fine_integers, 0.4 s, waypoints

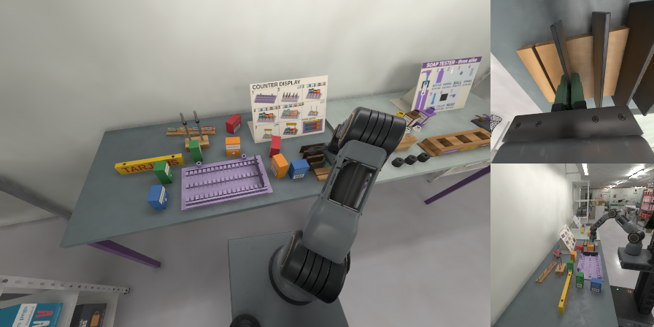R 474 -294 42, 0 0 -100, 100 7 0, 4. Base. Camera 14 157 709, 61 -8 -79, -13 -99 0
47395,-29402,4209,-21363,-22972,3,359,0,0,0

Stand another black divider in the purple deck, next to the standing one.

47396,-29405,5999,-21367,-22977,3,32,0,0,0
